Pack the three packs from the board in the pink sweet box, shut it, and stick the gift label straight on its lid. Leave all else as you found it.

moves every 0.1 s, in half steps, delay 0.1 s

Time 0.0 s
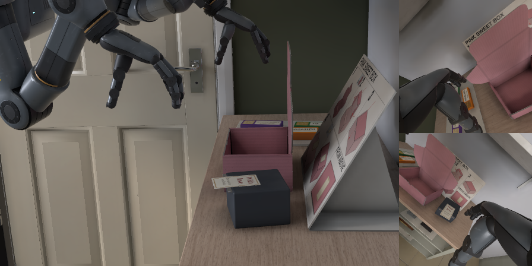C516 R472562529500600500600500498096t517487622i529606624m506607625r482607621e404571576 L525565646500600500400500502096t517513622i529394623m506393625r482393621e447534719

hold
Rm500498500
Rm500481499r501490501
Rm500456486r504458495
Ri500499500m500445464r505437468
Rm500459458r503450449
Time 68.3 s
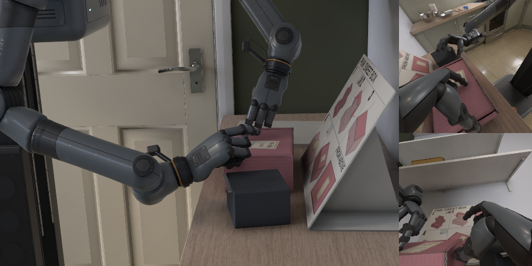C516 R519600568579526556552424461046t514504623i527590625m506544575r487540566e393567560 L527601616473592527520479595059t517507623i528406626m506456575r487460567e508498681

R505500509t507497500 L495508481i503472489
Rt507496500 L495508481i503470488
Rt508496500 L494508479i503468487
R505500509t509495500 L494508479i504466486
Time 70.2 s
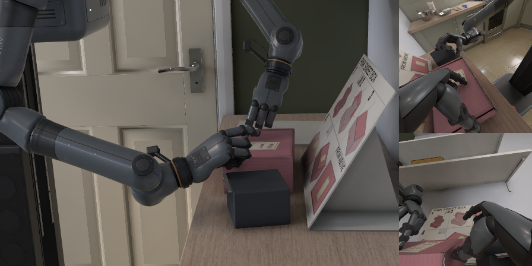C516 R519600566578527556553424462048t516503624i527590625m506544575r487540566e393567559 L528601615473592528522477595061t517507623i528403626m506456575r487460567e508498679

L496504484i503471487
Rt511493499 Li503470486
Rt511494499 L496504489i503469486
R503502508 L497502499
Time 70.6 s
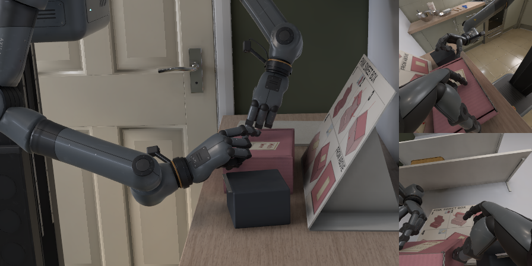C516 R519600566578527556553424462048t516503623i527590625m506544575r487540566e393567559 L528601615473592528522477595061t517507623i528403626m506456575r487460567e508498679

R500496506t511489499i500505500 L500498504t500503500i504467483
R494478507t511485499i501510500 L498488501t500506498i504468481
R483456506t510480496i501514498 L496474495t500505499i503472483
R470438498t507486496 L497464499i500498498
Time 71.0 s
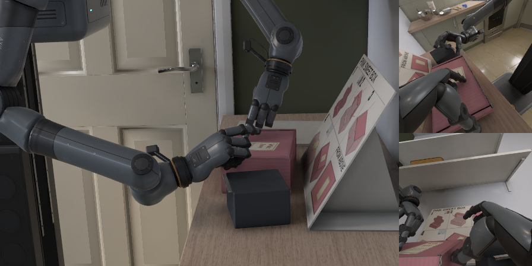C516 R518598566578526557553424462059t521494623i528596626m506544575r487540566e391566558 L528600617473592528521477595074t517510623i530381618m506456575r487460567e508497681

R454430491t504492497 L495456510i498517510
R448434487t492502501 L480444520i498519511
R449444485t489506502e445466508 L466432530i498513506
R459458487t490506502e460474513 L453428541
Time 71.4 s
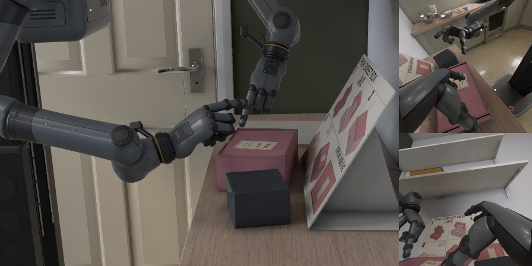C516 R510584564579526556553425461077t527481619i529605623m506544575r487540566e379560558 L526590618473592528521477595074t517513622i530388621m506456575r487460567e508489685

R474472493499500498500e475484514 L448432543
R486486497e489494511 L458444535
L472464523
L489484510
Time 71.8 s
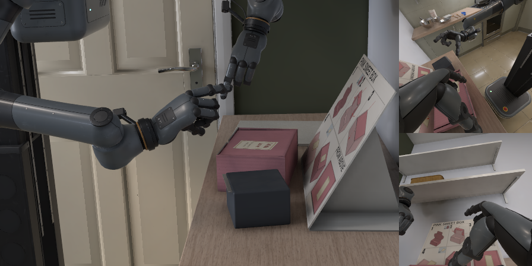C516 R503577563579525556552424461071t517487621i529605623m506544575r487540566e373556560 L516576627474593527520478595071t517513622i529395624m506456575r487460567e503475697

hold
hold
hold
L498500501
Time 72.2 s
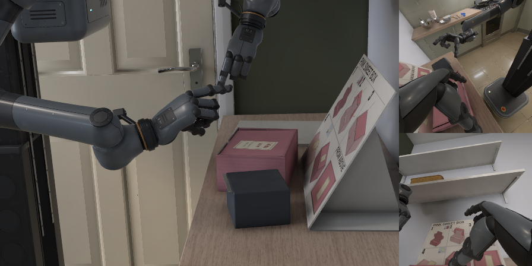C516 R503577562579525556552424461071t517487622i529605623m506544575r487540566e373556560 L514574628473592528521477595071t517513622i529395624m506456575r487460567e501473698

hold
R499500503
hold
R500498500
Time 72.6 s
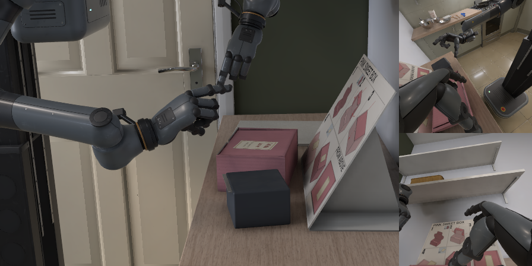C516 R503577563579525556552424461071t517487622i529605623m506544575r487540566e373556560 L514574628473592528521477595071t517513622i529395624m506456575r487460567e501473698

hold
hold
R498500501
hold
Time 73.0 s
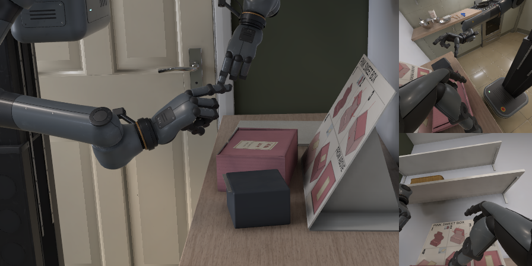C516 R503577563579525556552424461071t517487622i529605623m506544575r487540566e373556560 L514574628473592528521477595071t517513622i529395624m506456575r487460567e501473698

hold
hold
hold
hold
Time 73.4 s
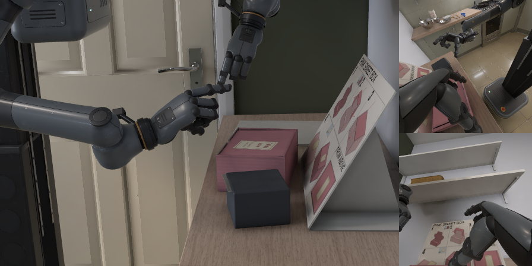C516 R503577563579525556552424461071t517487622i529605623m506544575r487540566e373556560 L514574628473592528521477595071t517513622i529395624m506456575r487460567e501473698

hold
hold
hold
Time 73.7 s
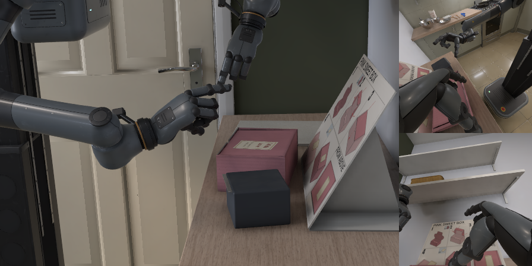C516 R503577563579525556552424461071t517487622i529605623m506544575r487540566e373556560 L514574628473592528521477595071t517513622i529395624m506456575r487460567e501473698

hold
hold
hold
hold
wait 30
done
